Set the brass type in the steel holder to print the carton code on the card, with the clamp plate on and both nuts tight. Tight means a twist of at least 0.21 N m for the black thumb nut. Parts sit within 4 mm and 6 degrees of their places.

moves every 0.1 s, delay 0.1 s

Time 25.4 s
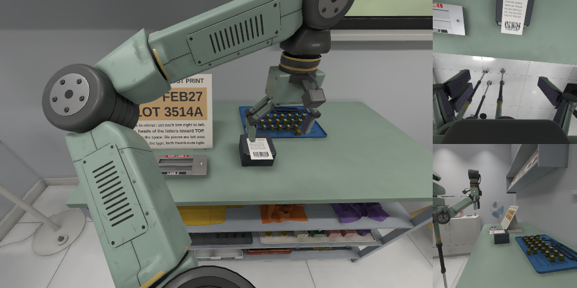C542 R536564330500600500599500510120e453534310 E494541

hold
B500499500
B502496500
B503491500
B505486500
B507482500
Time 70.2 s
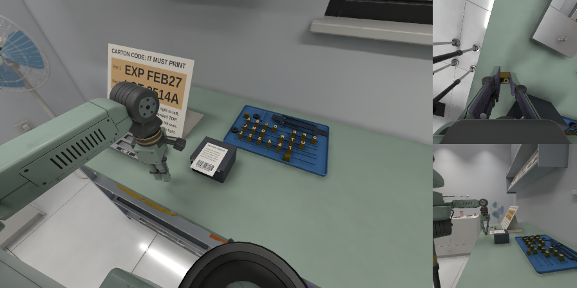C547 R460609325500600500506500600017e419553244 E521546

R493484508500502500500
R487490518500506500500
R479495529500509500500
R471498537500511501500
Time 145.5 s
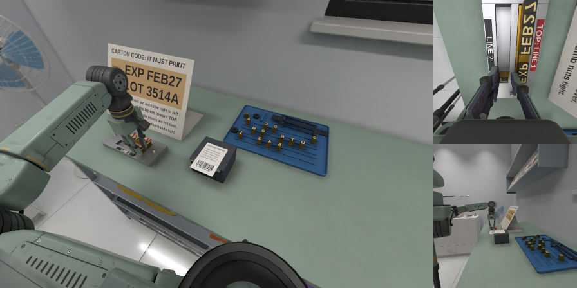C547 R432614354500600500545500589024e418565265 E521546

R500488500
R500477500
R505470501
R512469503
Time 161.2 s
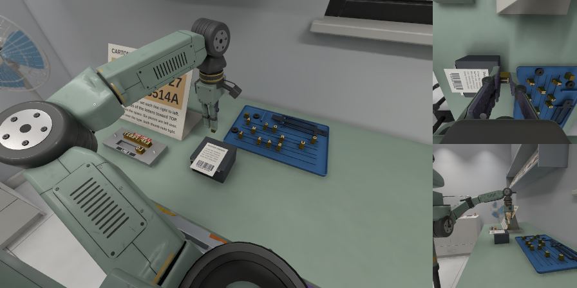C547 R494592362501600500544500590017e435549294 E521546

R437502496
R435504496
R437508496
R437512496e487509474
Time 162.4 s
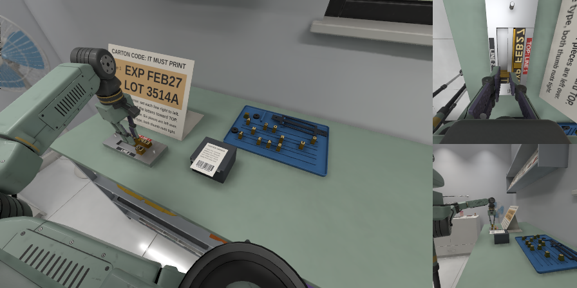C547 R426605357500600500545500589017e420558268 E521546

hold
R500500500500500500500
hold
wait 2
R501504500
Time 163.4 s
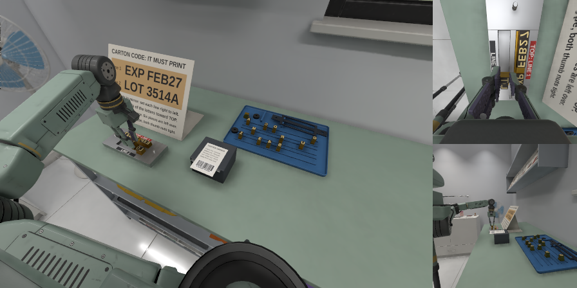C547 R425609357500600500544500590017e420560268 E521546

R499505500
R499504499
R500503499
R500505499
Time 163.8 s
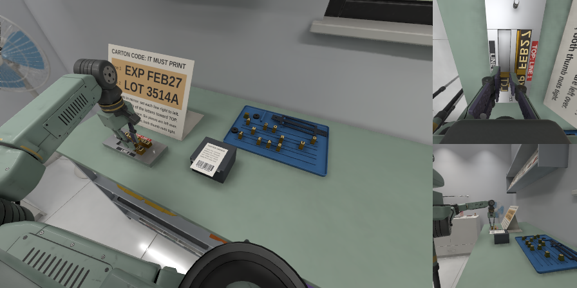C547 R425611357500600500544500590017e419561267 E521546

R500505500
R500505500
R501505500
R502503501
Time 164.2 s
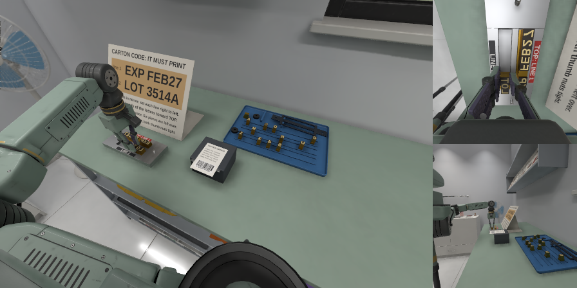C547 R425613357500600500544500590017e419562267 E521546

R503501501
hold
hold
hold
R502501501500500499510
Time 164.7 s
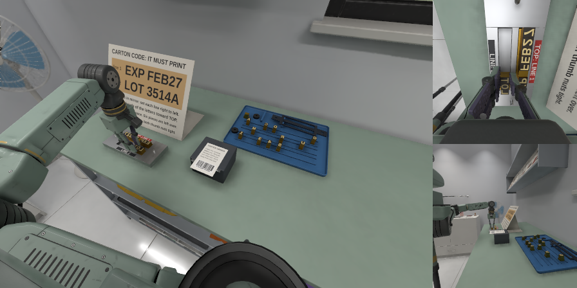C547 R425614357500600500544500590017e419563267 E521546

R502501501500500499506
hold
hold
R500498500
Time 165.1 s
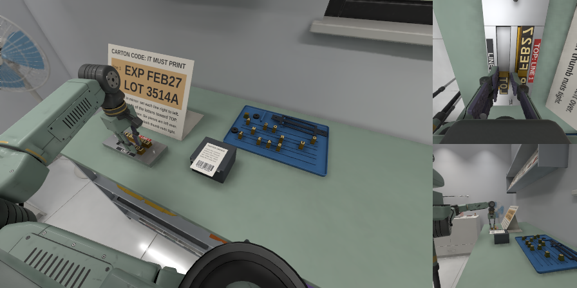C547 R426614357500600500545500590024e419563267 E521546

R500496500
R500491500
R500484500
R504481501500499501500
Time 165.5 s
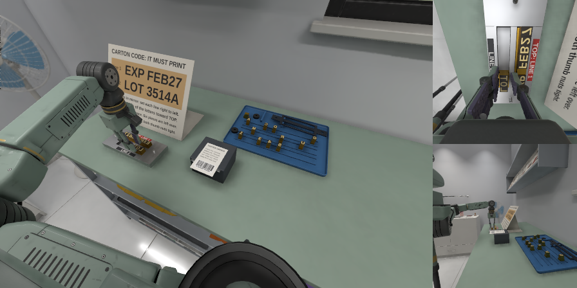C547 R426612357501600500544500590024e419562267 E521546

R511483501500496500500
R524488503500491500500
R539494505500486500500
R551498508500482500500
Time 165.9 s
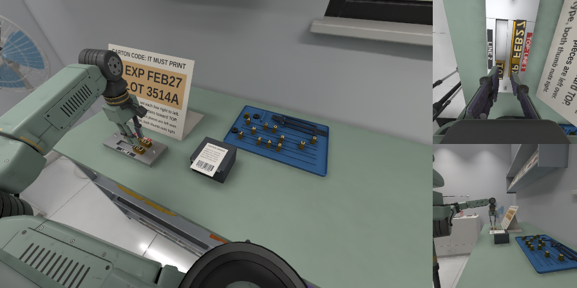C547 R433605358500600500536500593024e421558269 E521546

R559499509500479500500
R561500511500477500500
R564500513500476499500
R562500516500476499500
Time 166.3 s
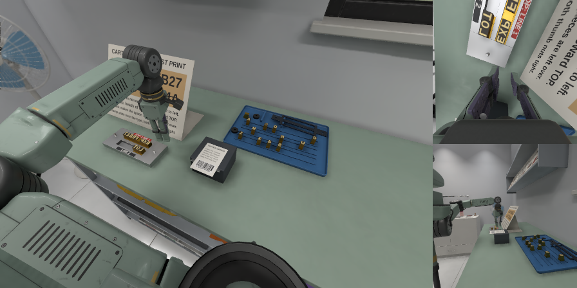C547 R457605362499600500506500600024e424554277 E521546

R563500519500476499500
R561500522500476500500
R559500525500477500500
R559499529500476499500
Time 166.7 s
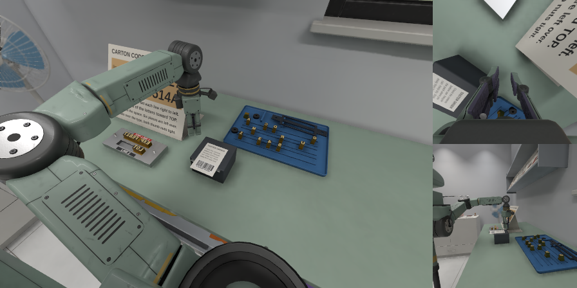C547 R483605370499600500472500596024e433550291 E521546

R556500532501476499500
R554500535501476500500
R553501537501477500500
R552503540501476500500
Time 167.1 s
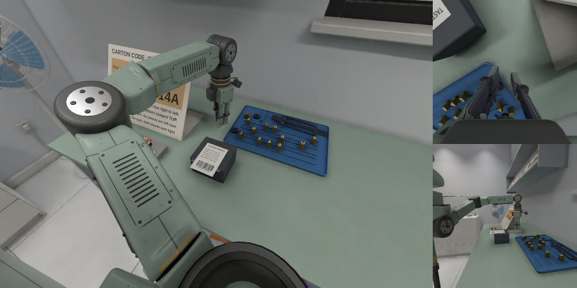C547 R506605384500600499441500581024e449547309 E521546

R548506541501476500500
R545508541501478499500
R538511536501481500500
R529511528501485500500
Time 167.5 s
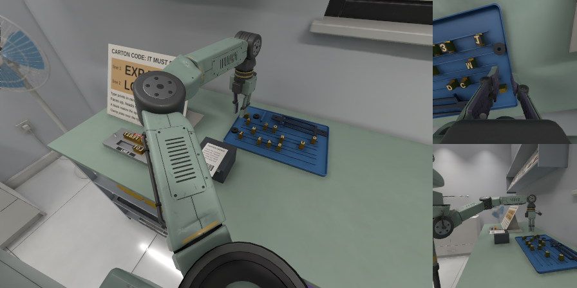C547 R526607400500600499419501558024e471550325 E521546

R520509520501489500500
R510507513501494500500
R504504506
R501501502501499500500
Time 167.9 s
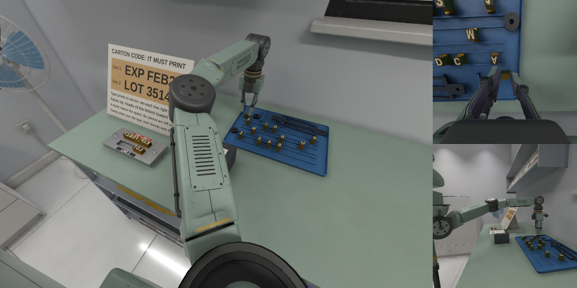C547 R534611407500600499412500547024e486554331 E521546

hold
hold
hold
hold
R500505501
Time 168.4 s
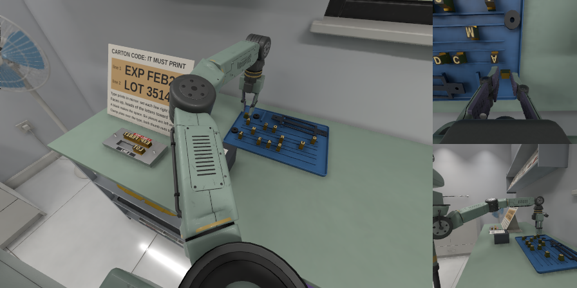C547 R534611408500600500411500546024e486555331 E521546

R500510501500499500500
R500512501
R499509500
R500506500
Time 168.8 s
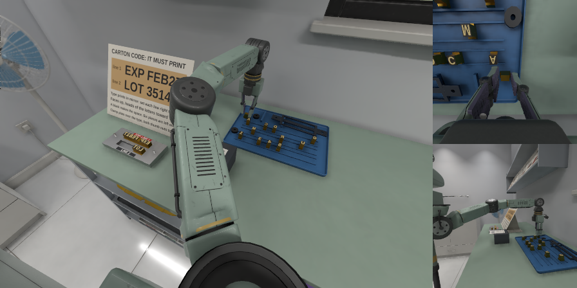C547 R534615408500600500411500545024e486556331 E521546

R500503500501500500490
hold
R500500500500500500500
hold
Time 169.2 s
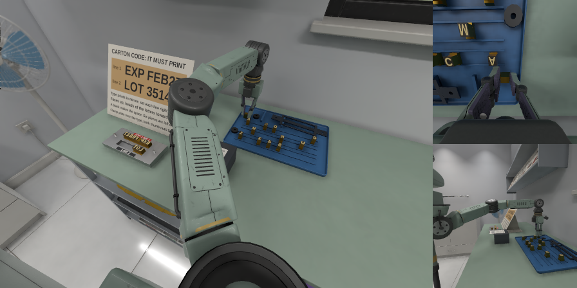C547 R534616408500600501411500545018e485557331 E521546

R500500500
hold
R500498500500500500494
R500489500
R500479500
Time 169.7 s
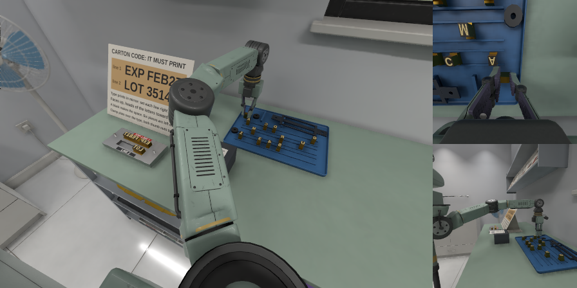C547 R534616408500600500411500545017e485557331 E521546

R500475500
R499477499
R494482495500503500500
R487486488500507500500
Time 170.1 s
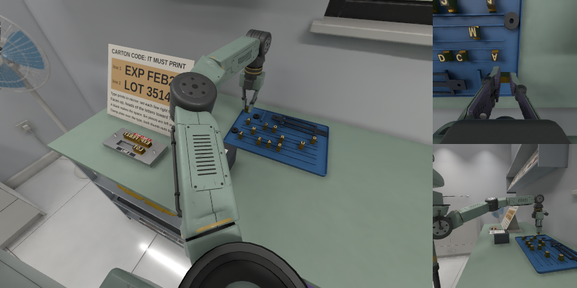C547 R534607408500600500411500545017e486553331 E521546

R475492479500512500500
R464496470500516500500
R455499463499520500500
R449500459499523500500
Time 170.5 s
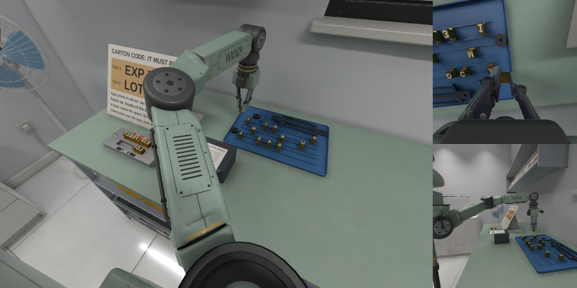C547 R525603400500600501419499559017e473548325 E521546

R446500459499524500500
R446500461498524500500
R443500463498524500500
R442500466499524500500
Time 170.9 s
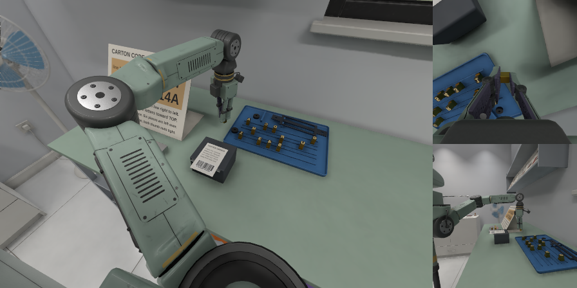C547 R503603383500600501443499582017e450546310 E521546

R441500469499524500500
R440501473499524500500e469505459
R437501476499524500500e472507459
R435500479499524500500
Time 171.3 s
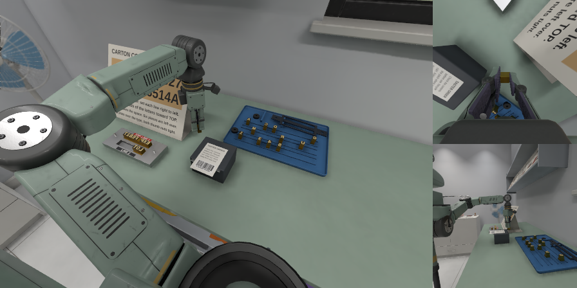C547 R479603371500600501474499596017e434548292 E521546

R435500483499524501500
R434501485500524501500
R434503488500524501500
R436504490500524500500
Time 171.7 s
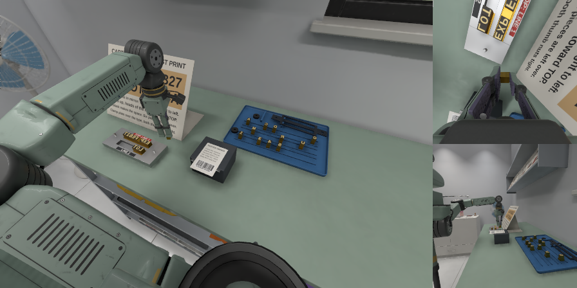C547 R452603363500600500508500600017e425553277 E521546

R442505492500521501500
R452506494500517501500
R464505496500513501500
R476504498500509501500
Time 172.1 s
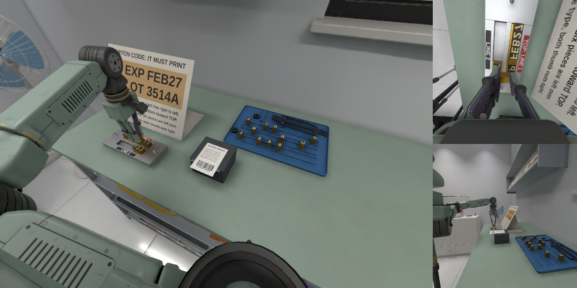C547 R428605359501600500537499593017e421558270 E521546

R489502500500505501500
R496501500
hold
R500500500
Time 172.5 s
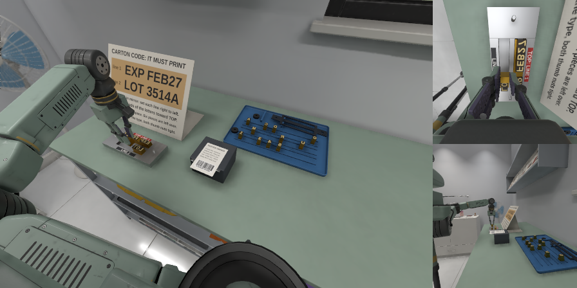C547 R421606359500600500545500589017e421559269 E521546

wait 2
R501504500
R501508499
R501511499
R500510500
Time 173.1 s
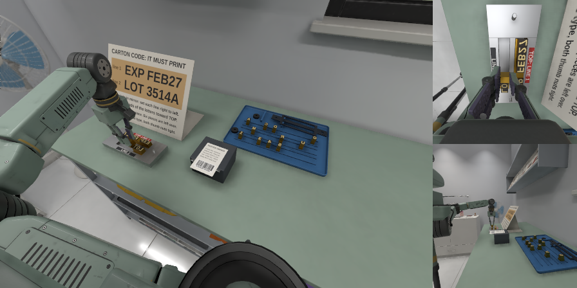C547 R422608359500600500545500589017e420560269 E521546

R500508500
R500506499
R499504499
R499503499
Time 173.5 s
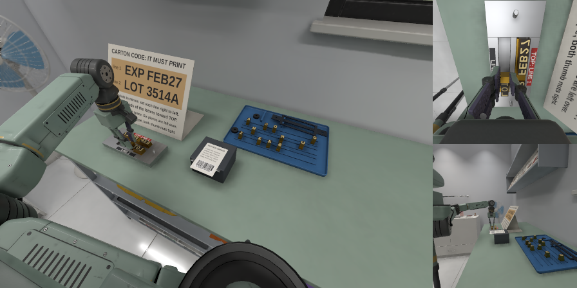C547 R422611358500600500545500589017e420562269 E521546

R500503499
R500505500
R500505500
R501504500
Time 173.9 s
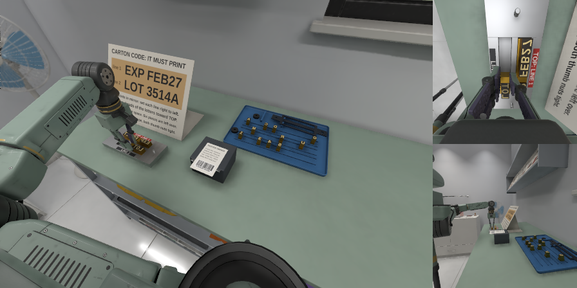C547 R421613358500600500545500589017e420562268 E521546

R502502501
R502501501
R502501501
hold
hold
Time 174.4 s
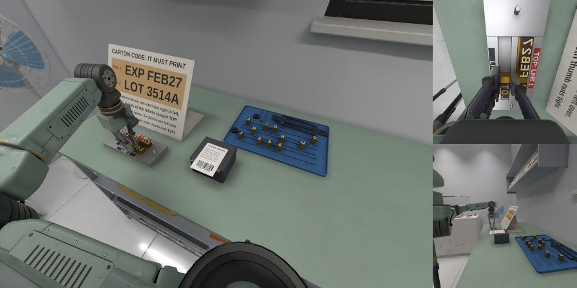C547 R422614358500600500545500589017e420563269 E521546

R501501501500500499510
R501501501500500499506
hold
hold
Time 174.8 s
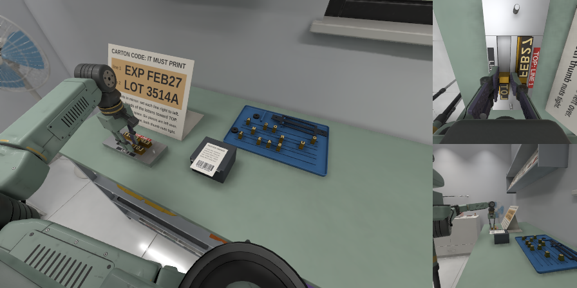C547 R422614359500600500545500589024e420563269 E521546

R500498500
R500496500
R500488500
R500477500
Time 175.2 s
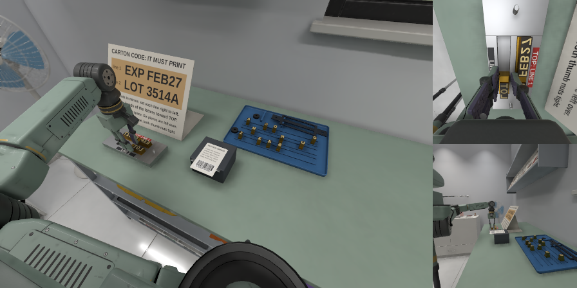C547 R422613359500600500545500589024e420563269 E521546

R505469501
R512469501
R524473502
R537478503
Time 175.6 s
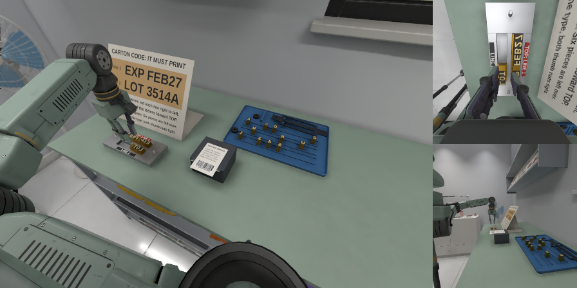C547 R426601359500600500545500589024e421557270 E521546

R549484504
R557490505500500500500
R562495505
R562498505
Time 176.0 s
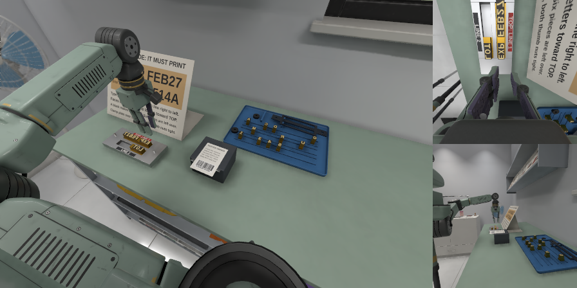C547 R447595361500600500545500589024e424552274 E521546

R562500505
R563500506
R562500505
R561500505
